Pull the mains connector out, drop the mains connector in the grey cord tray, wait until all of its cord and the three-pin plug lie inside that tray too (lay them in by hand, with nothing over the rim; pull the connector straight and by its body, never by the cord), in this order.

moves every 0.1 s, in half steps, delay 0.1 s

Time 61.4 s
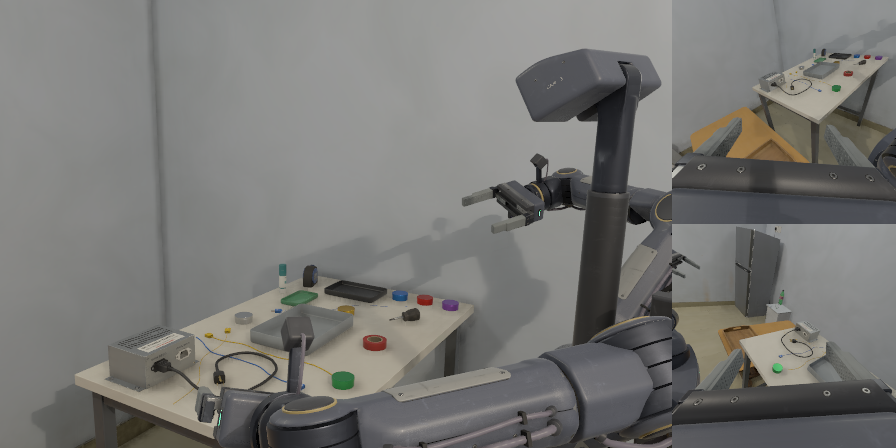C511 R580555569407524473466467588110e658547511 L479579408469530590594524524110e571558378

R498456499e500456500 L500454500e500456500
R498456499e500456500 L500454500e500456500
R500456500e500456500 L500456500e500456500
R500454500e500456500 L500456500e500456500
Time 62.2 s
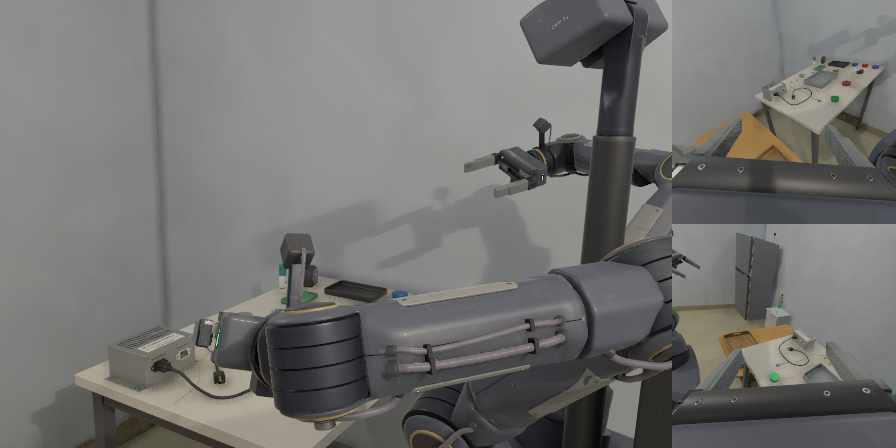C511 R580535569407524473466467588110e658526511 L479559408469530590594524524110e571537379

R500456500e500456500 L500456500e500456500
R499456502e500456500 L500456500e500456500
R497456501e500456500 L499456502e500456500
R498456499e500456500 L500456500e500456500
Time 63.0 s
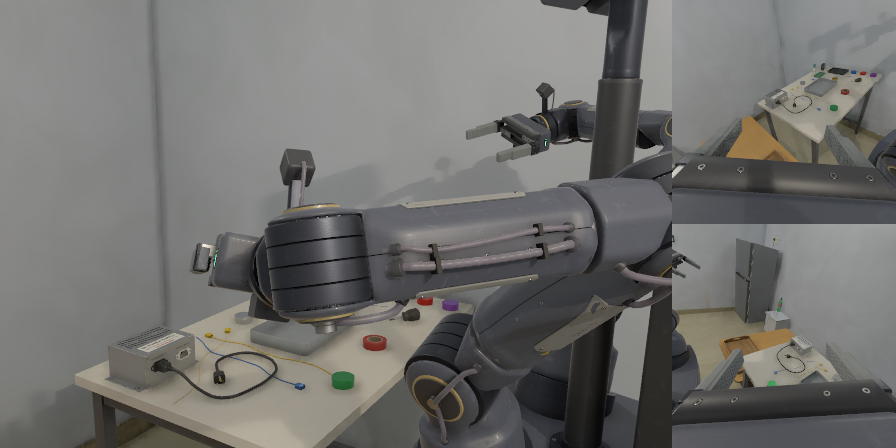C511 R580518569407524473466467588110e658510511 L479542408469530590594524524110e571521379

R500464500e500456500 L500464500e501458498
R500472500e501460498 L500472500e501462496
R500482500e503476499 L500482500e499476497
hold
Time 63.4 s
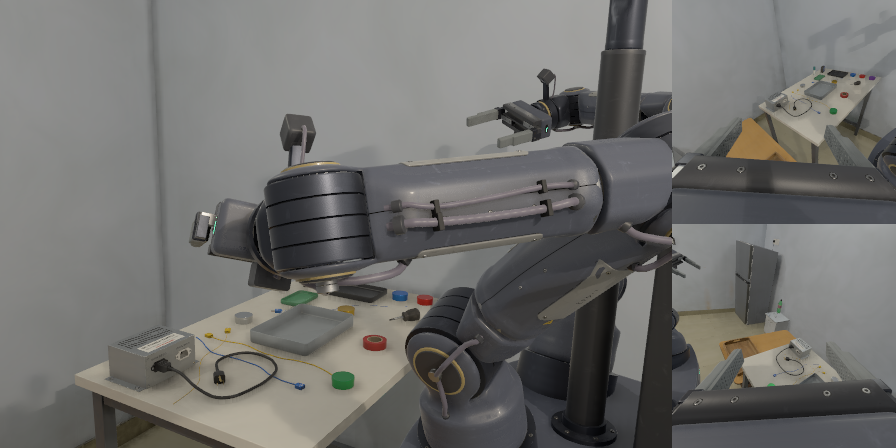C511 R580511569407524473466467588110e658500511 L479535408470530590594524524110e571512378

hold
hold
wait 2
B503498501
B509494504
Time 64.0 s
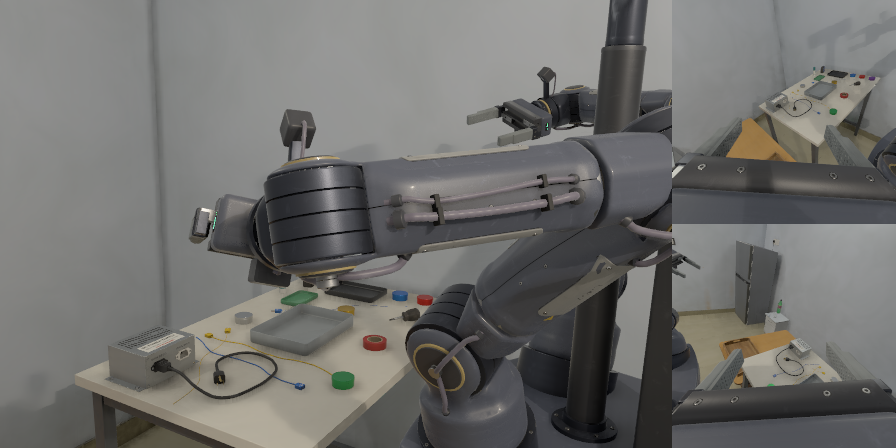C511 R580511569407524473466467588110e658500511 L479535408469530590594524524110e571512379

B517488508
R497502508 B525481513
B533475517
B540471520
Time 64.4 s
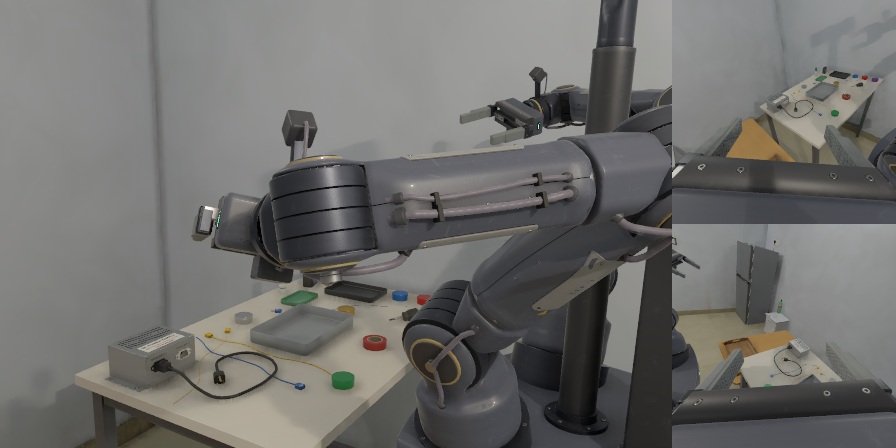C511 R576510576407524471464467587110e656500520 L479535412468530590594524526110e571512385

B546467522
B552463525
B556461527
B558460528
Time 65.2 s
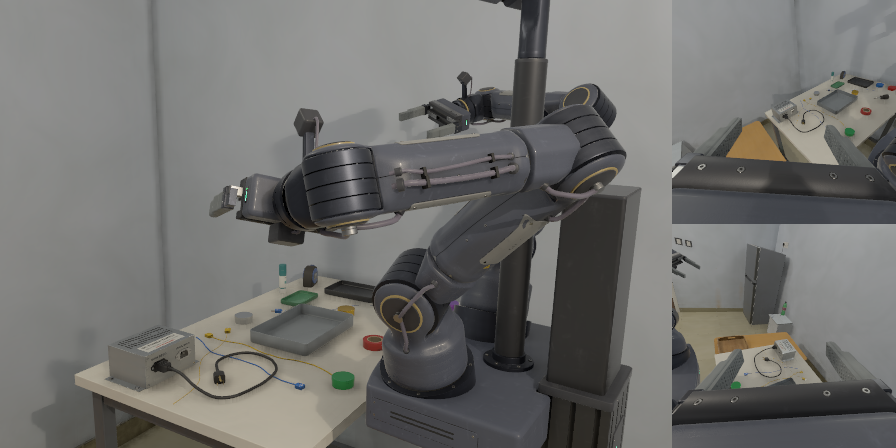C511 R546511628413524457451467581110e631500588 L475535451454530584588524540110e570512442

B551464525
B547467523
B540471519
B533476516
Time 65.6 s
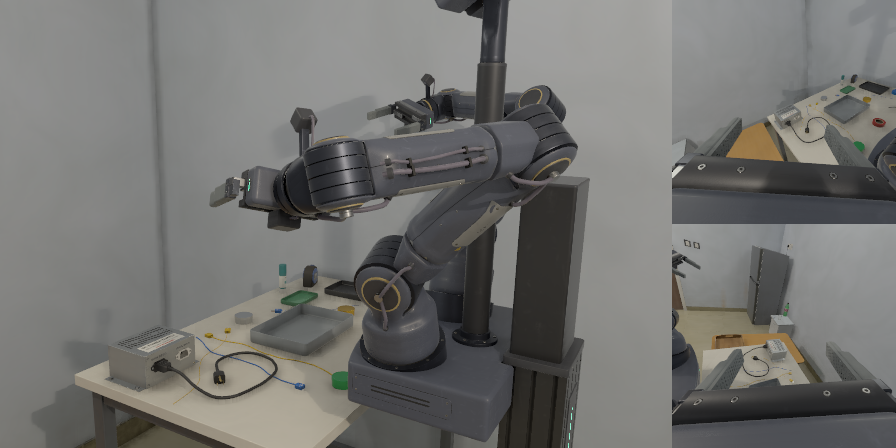C511 R531511647416524452446467578110e621500609 L471535467449530580586524546110e568512459

B526481513
B517487509
B509493505
hold
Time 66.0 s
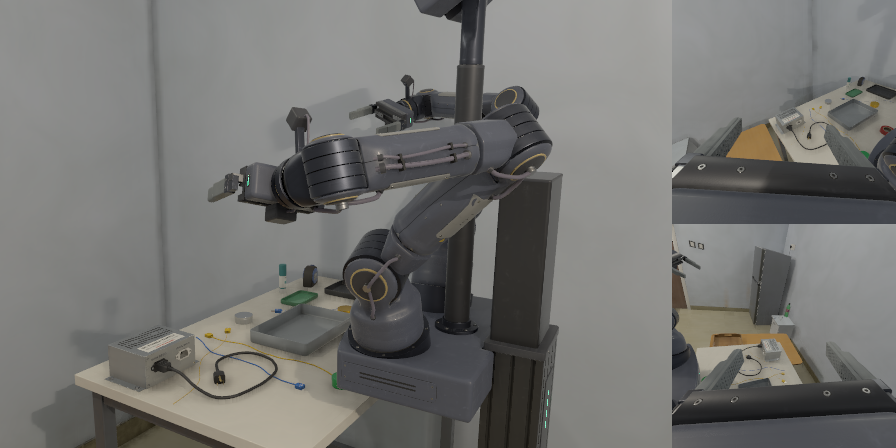C511 R521511659418524448443468576110e613500624 L468535476446530578584524549110e565512472

hold
hold
hold
hold
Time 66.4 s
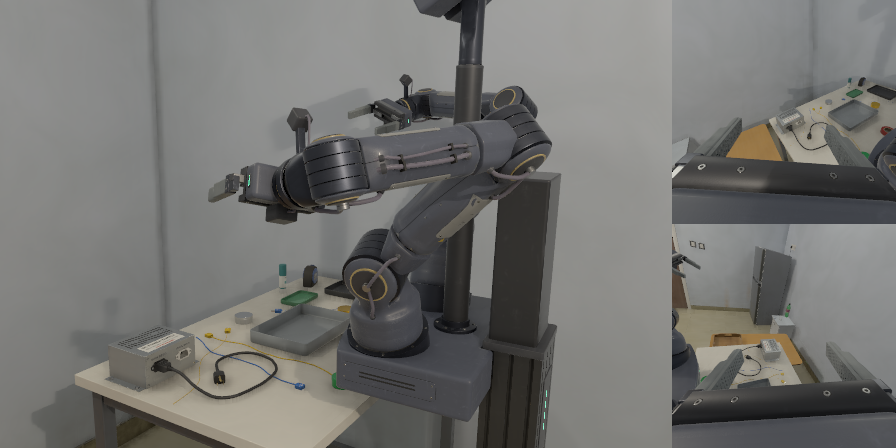C511 R521511659418524448443467575110e612500625 L469535476446530578584524549110e565512473

E507510
E523535
E543566
E557588
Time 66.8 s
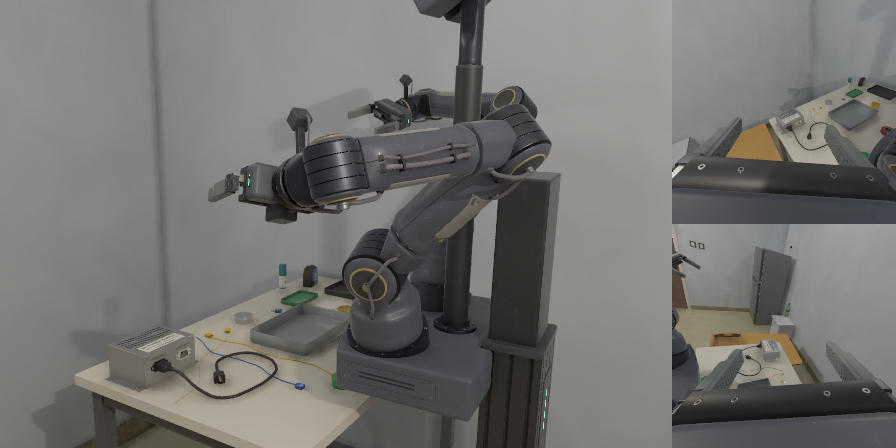C511 R521511659418524448443467575110e612500625 L469535476446530578584524549110e565512473

E558590
E545570
hold
hold
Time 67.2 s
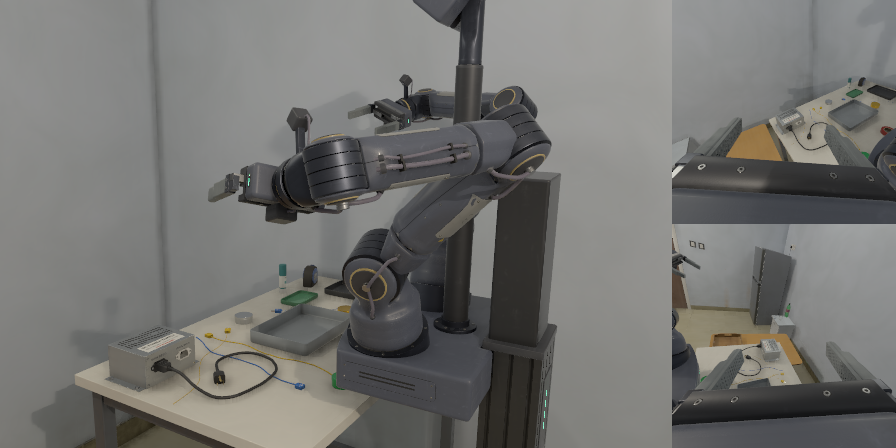C511 R521511659418524448443467575110e612500625 L469535476446530578584524549110e565512473

hold
hold
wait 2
R497502499500500500460 L498502501500500500460
R489514489499504498460 L493508503499498498460
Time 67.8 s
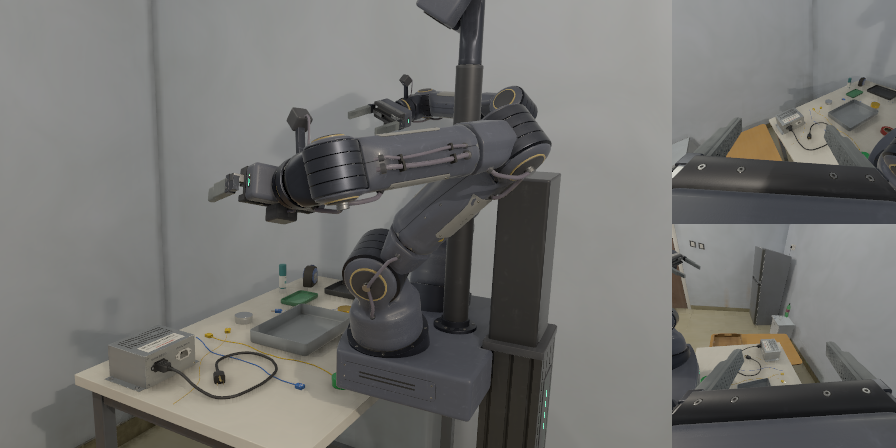C511 R521511659418524448443467575110e612500625 L469535476446530578584524549110e565512473

R479528476496510495460 L486514508498498496460
R466546460492518492500 L477522512496498495460
R454560448491526489460 L472530516495496493463
R447570440490530487471 L465538519494494492500
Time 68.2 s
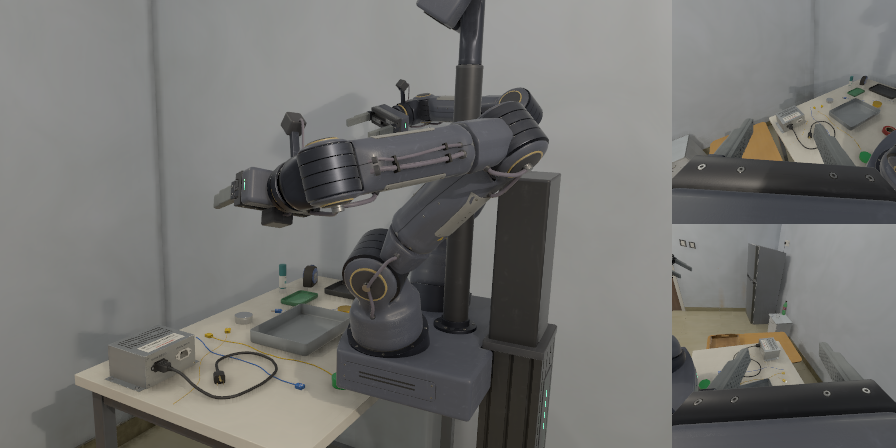C511 R516518653414525455449472581077e618502620 L465539478445533577584523550070e563510473

R444576439490532487500 L459544521494492490500
R444576439490532487500 L456548525494494490500
R446574438489532485500 L456548525494494490500
R446576438488534486500 L454548526493492488500
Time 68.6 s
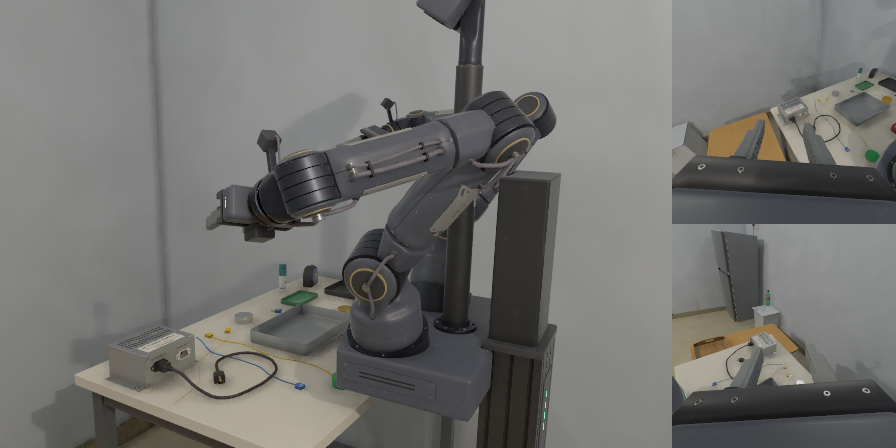C511 R506531642409530470464481591055e622504614 L458547482445539573583519552050e558507474

R446578438487536484500 L454548526493492488500
R447576442487536484500 L457548527493492488500
R450574443489534485500 L458546524494492490500
R459564450490530487500 L464540522494494492500
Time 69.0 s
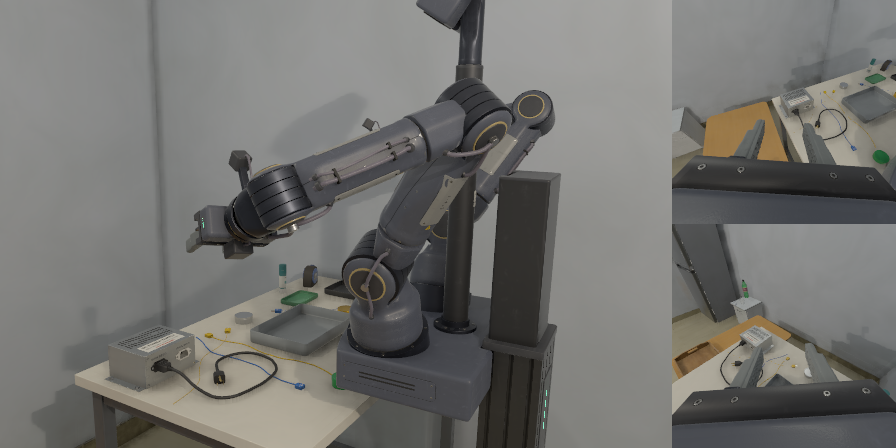C511 R495546629408539490486492599055e620502612 L449557487445547569582515556050e549502474

R467554457491526489500 L469534519494494492500
R469546463492524490500 L472530516492494492500
R467548462490524491500e422466522 L470532517494494492500e463490500
R464550461490524491500e406472561 L468534518494496492500
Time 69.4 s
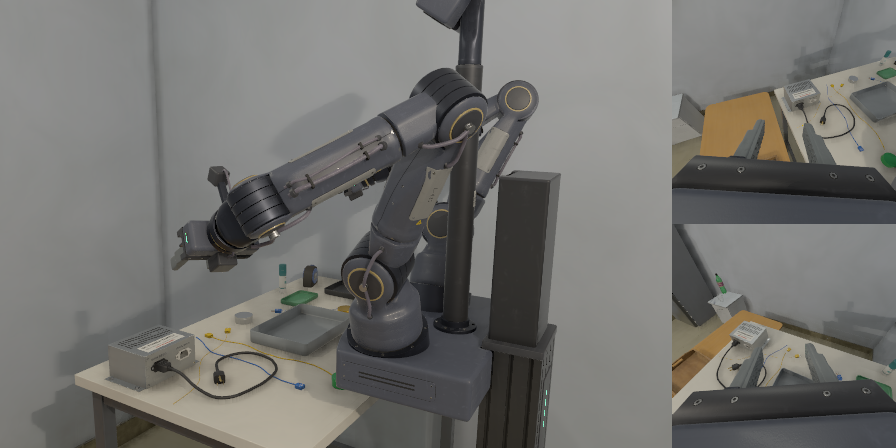C511 R486559619412547507508500600055e604494614 L441565492445554563580512559050e539498475

R464556456491526489500 L465536521494496492500
R463560453490530487500 L464540522494494492500
R461564449488532486500e305510595 L460542523494492490500
R458566446488534486500e289524556 L458546524492492490500
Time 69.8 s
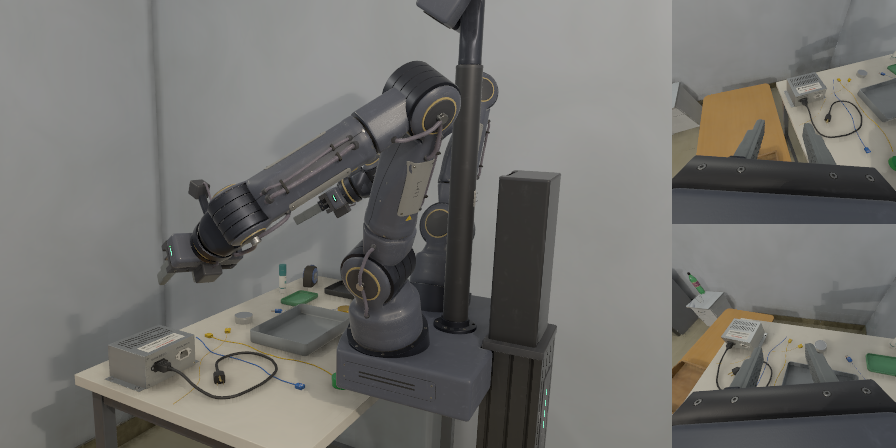C511 R480570611418554518524505597055e583491630 L435572495446559560579509561050e531496476

R456568442489534485500 L458546524492492490500
R457570444490534487500 L460546523494492490500
R461570443490534487500 L460546523493492488500
R460572441489536485500 L461546525493494488500
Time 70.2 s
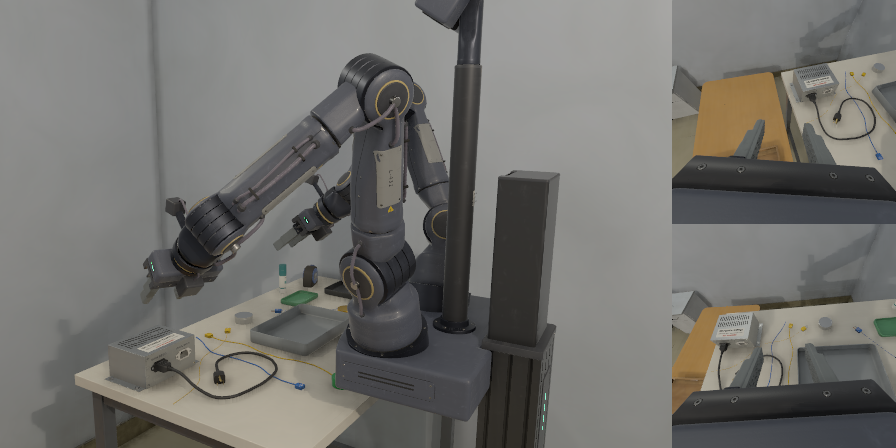C511 R470586598431565533550509586055e534501632 L425583500448567553576506565050e508491490

R459574439488536486500 L459546526494494490500
R458574437488534486500 L460546523494492490500
R460572435488534486500 L463546524494492490500
R458572435488534486500 L463544524494492490500
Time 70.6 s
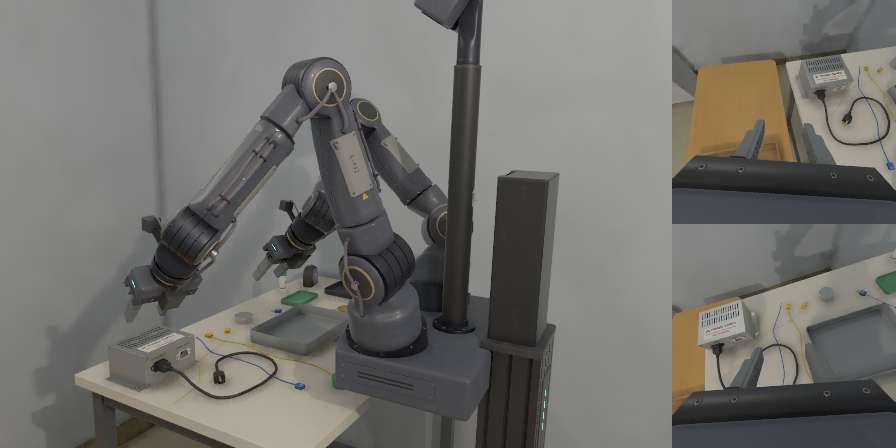C511 R462599587447574542569509572055e515510622 L417592505452573548573503568050e492492504

R458574435488534488500 L461544525494494490500
R458574435488532488500 L463542524492494490500
R457572433488530488500 L468540522492494492500
R457572433486530488500 L472534521495494493500
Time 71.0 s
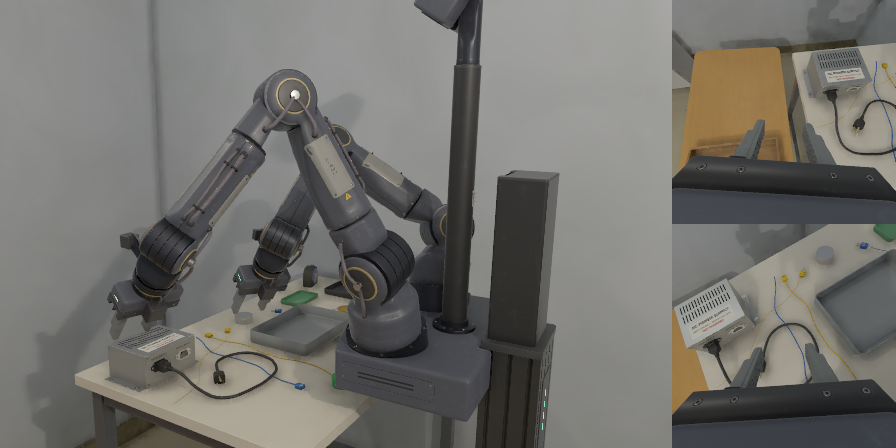C511 R453615573466582546585506552055e500526607 L408602510455579542570501571050e479498514

R458566437489528489500 L475528517495496493500
R463560444490524491500 L478524516495496493500
R471546456493518494500 L483520511496496495500
R478532468494512496500 L489514509
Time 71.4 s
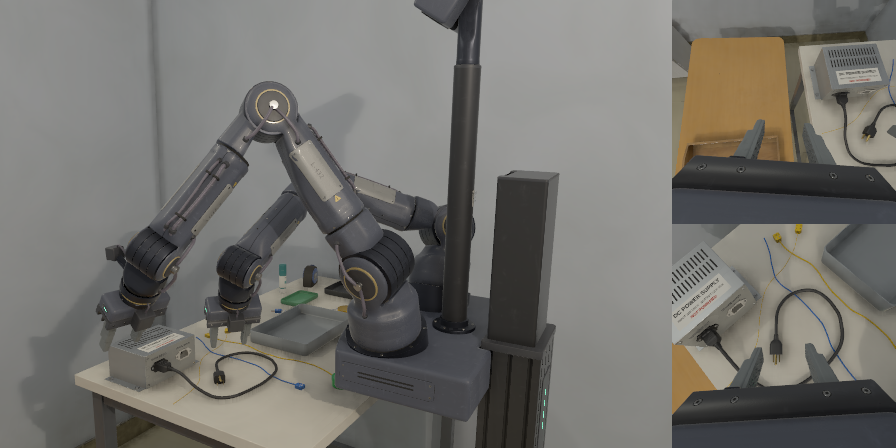C511 R444629560483587545594501533055e492544593 L402609513458583538568500574050e472503521

R486522478495508498500 L492508508499498498500
R494510490 L497504503
hold
hold
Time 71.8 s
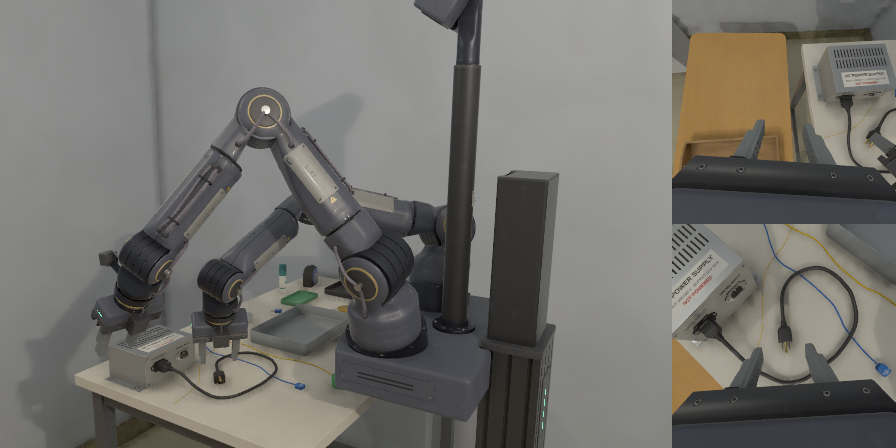C511 R440635555488589544596500526055e490552587 L400611515459584536566500575050e469505523

R503498501500500500500
hold
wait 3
R503496501 L503496503
R504496500 L505494502
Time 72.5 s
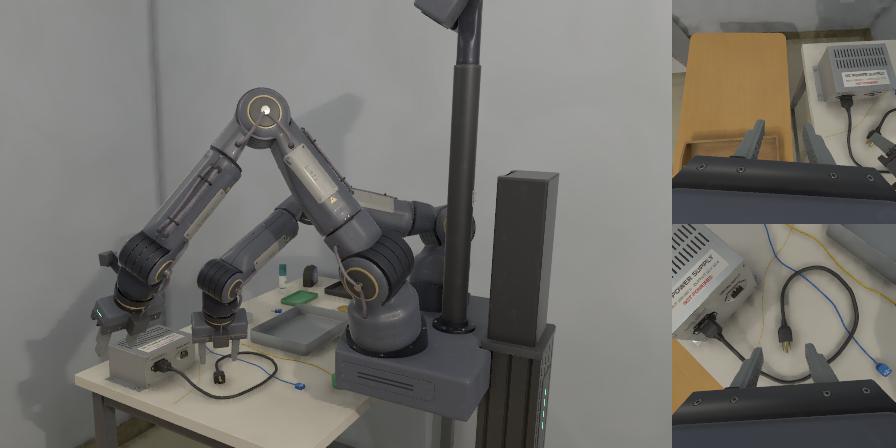C511 R440635555488589544596500526055e490552587 L400611515459584536566500575050e469505523

hold
hold
hold
R500518511500502500487
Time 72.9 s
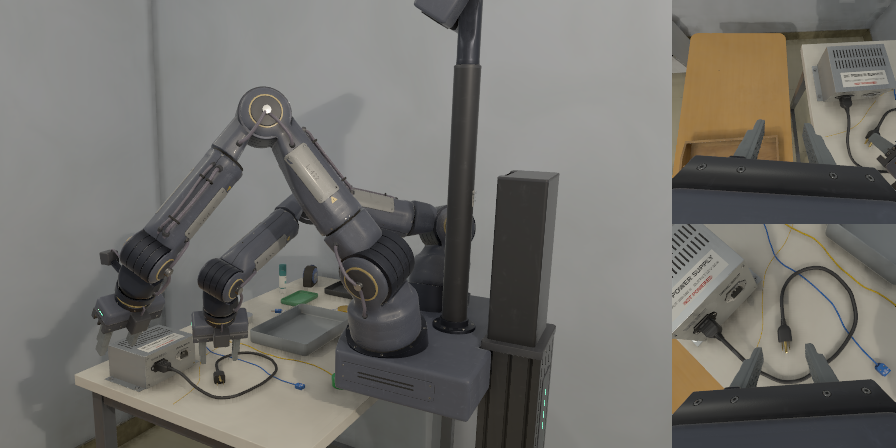C511 R441634554488589544596500527055e490551587 L400611515459584536566500575050e470505523

R498540520
R495556528500504500500
R495558528
R495550524501504502500
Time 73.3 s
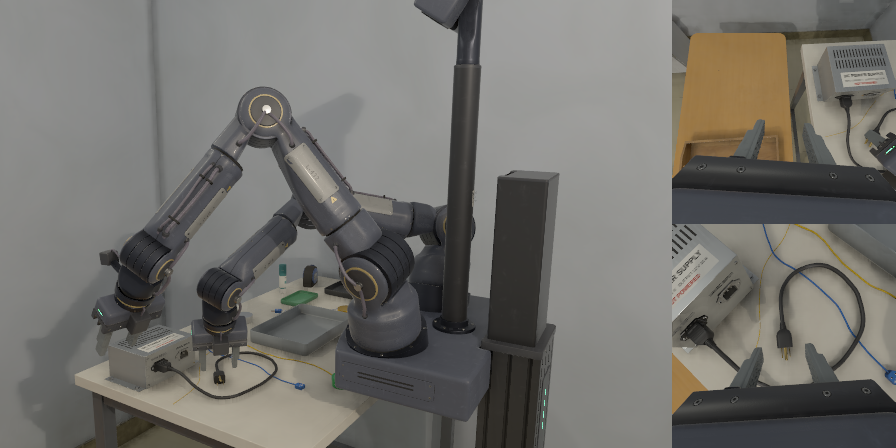C511 R440641558489589544597500525055e489555588 L400611515459584536566500575050e470505523

R497538519
R499520509
hold
hold
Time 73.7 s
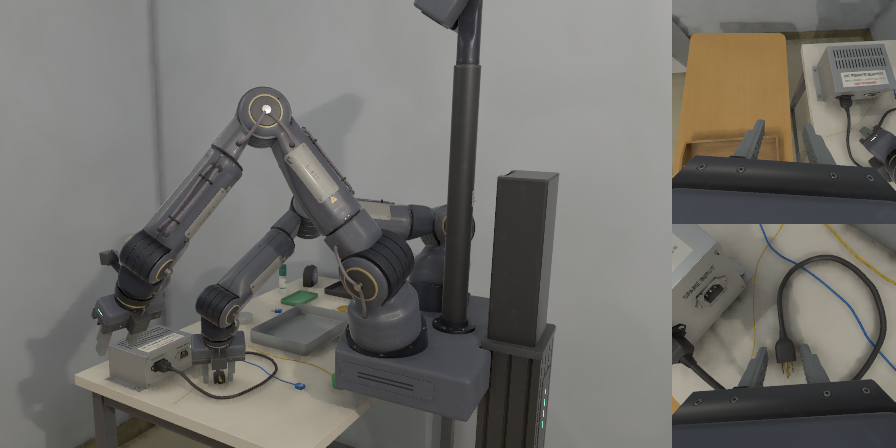C511 R438650562489589545597500523042e488560589 L400611515459584536566500575050e470505523

R503498501500500500460
R503498501500500500460
R503498501500500500460
hold
R503498501498500501465
hold
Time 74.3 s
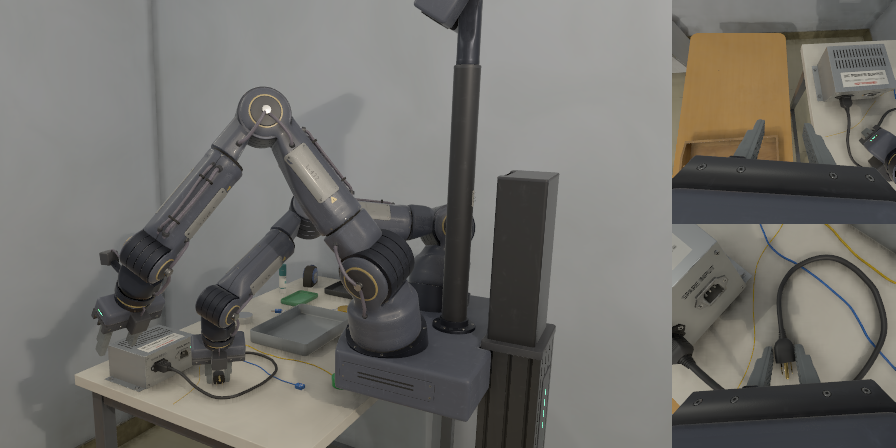C511 R438650562489589545597500523024e488560589 L400611515459584536566500575050e470505523

R503494501
R503478501
R503458501
R503432503
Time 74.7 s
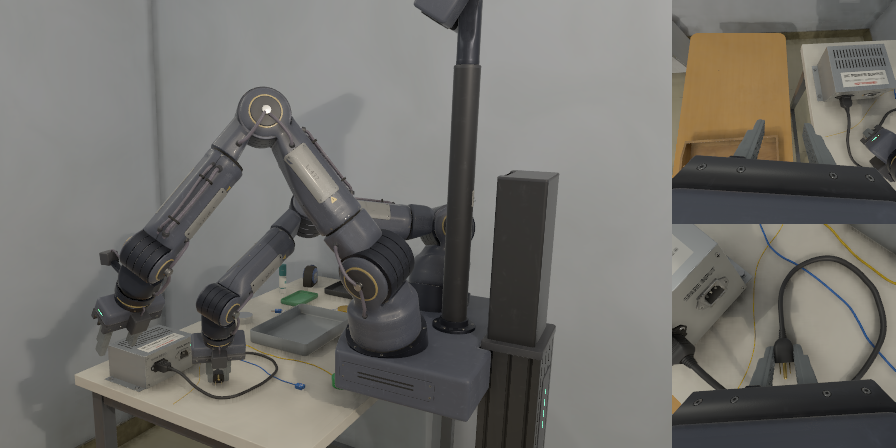C511 R438647562489589544597501523024e489557591 L400611515459584536566500575050e470505523

R508412508
R511402517e508444529
R519402529502502499500
R528412547
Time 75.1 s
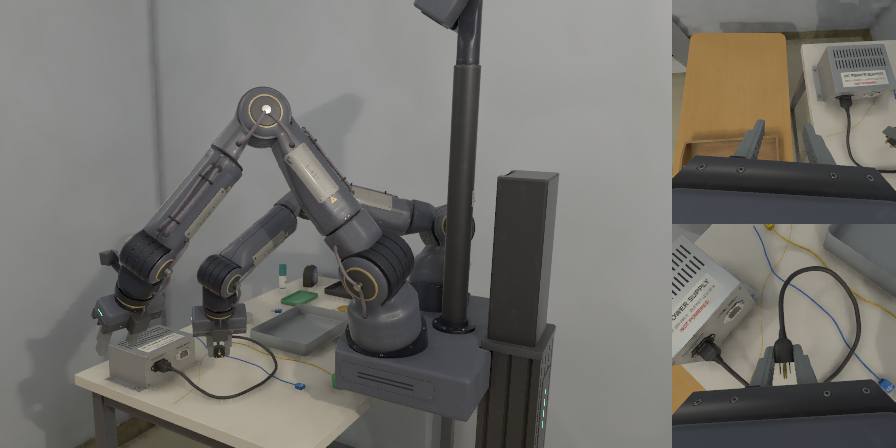C511 R439632563489589544597501523024e490548595 L400611515459584536566500575050e470505523

R538422560504504500500 L503500503
R545434572 L510504518500498500500e500502515
R550446577504504500500 L519512535499496498500
R552454582504504500500 L528520557497492499500
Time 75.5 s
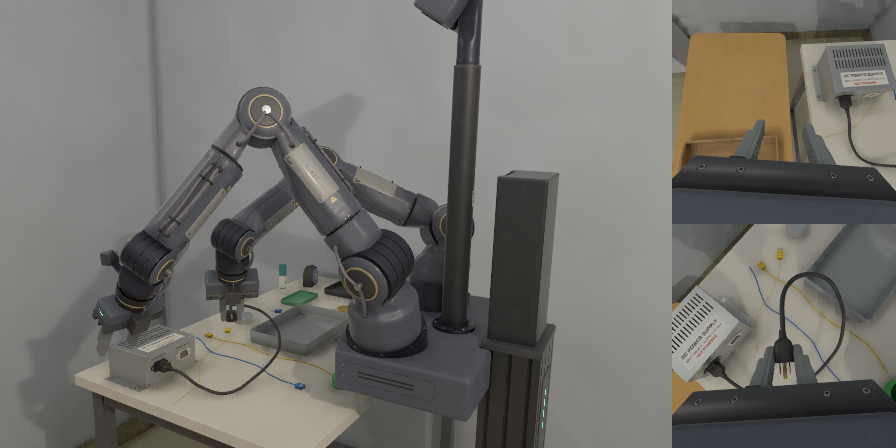C511 R446616574489588545598501522024e495535607 L400611516459584536566500575050e470505524

R548466579504504498500 L535526572497490499500
R543474571504504498500 L539532583497490497500
R539482562 L541534587498490496500e512502545
R529488544504502500500 L540532585498490496500e512504549
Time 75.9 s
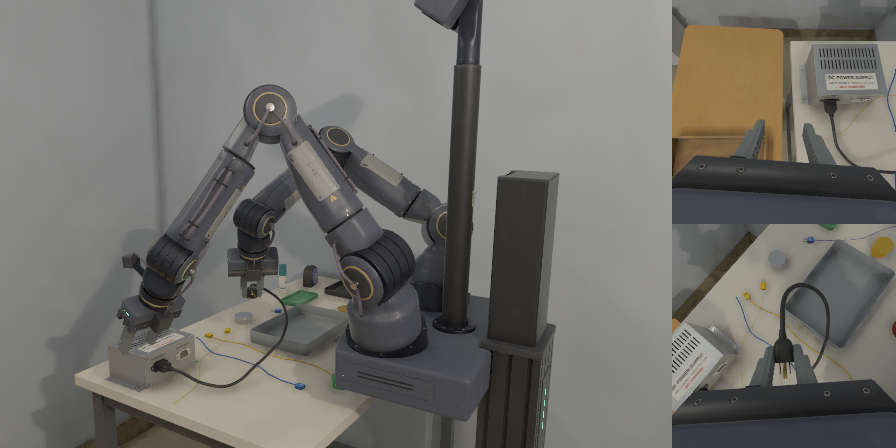C511 R455609590490587548598500519024e502525620 L407617530458585532561500579050e473503530

R522492532 L538530581497490499500e512506549
R513494516502502499500 L534528570497490499500e511508547
R508496508 L531524559499492498500e510510546
R503498501 L524518546499494498500
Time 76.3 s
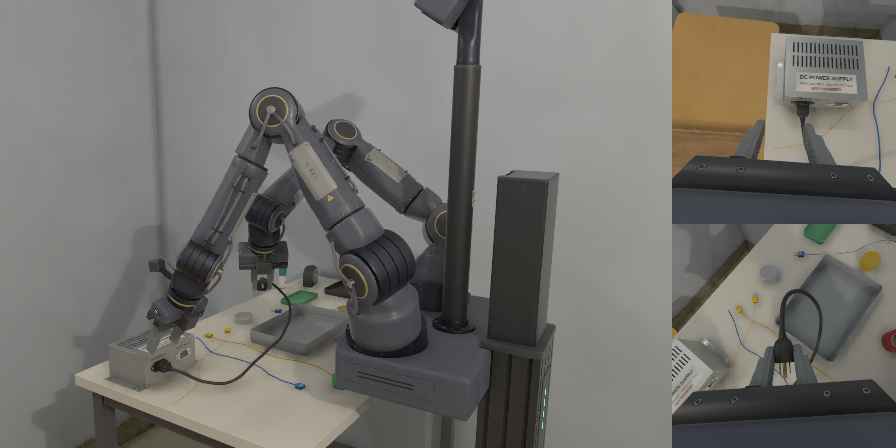C511 R459607597491587549598500518024e506521625 L414623546458586528555500583050e476504540

L517510534
L510504518500498500500
hold
hold
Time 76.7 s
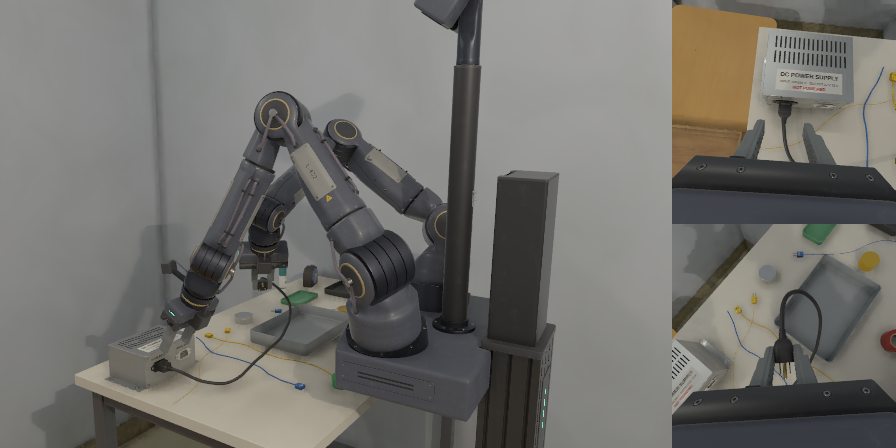C511 R459607598491587549598500518024e506521625 L417626553458587526553500585050e477506546

hold
L496514506500500500492
L488528512
L482542514
L479546513
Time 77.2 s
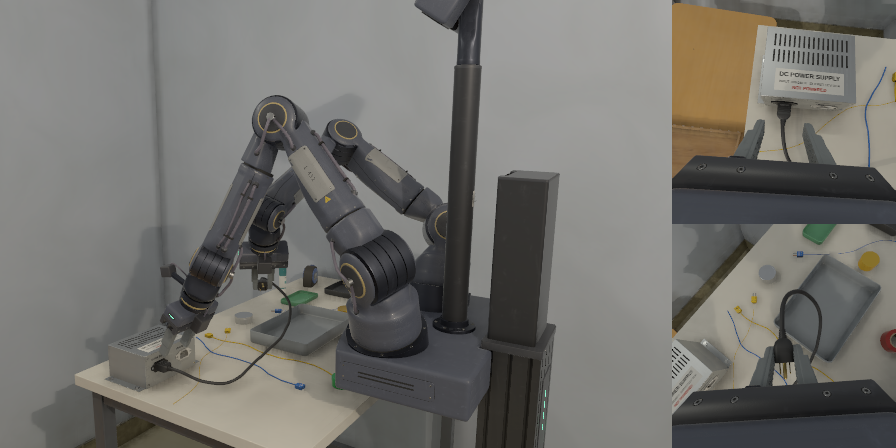C511 R459607598491587549598500518024e506521625 L415630555458587526553500585050e474511550

L478546516
L480544515
L483534511
L488526507
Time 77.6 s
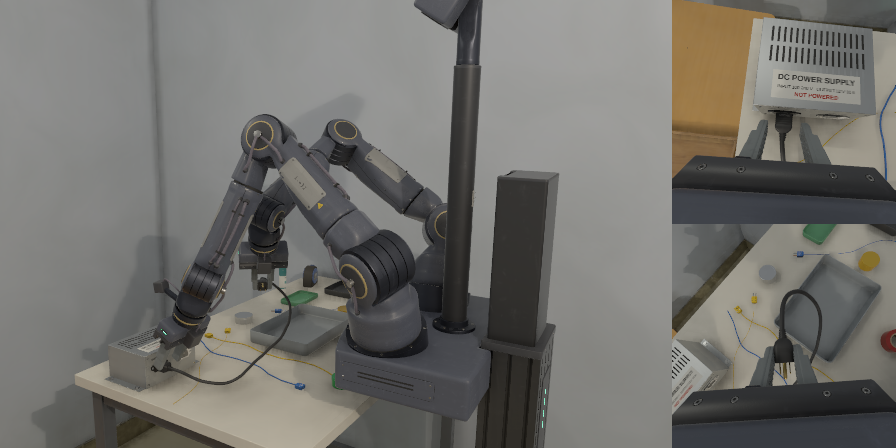C511 R459607598491587549598500518024e506521625 L411639558458587526552500585042e469518555

L493512505
L501504502
hold
hold
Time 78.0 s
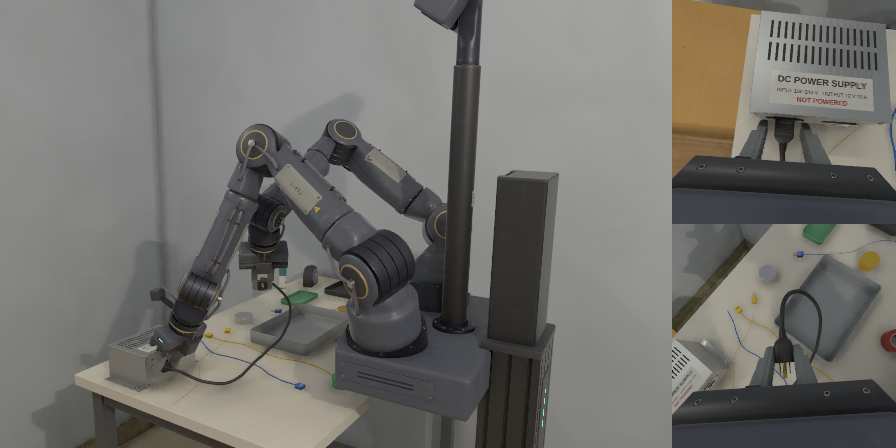C511 R459607597491587549598500518024e506521625 L409643559458587526552500585042e467522557

L503498501500500500460
L503498501500500500460
L503498501500500500460
L502498499500500500465
hold
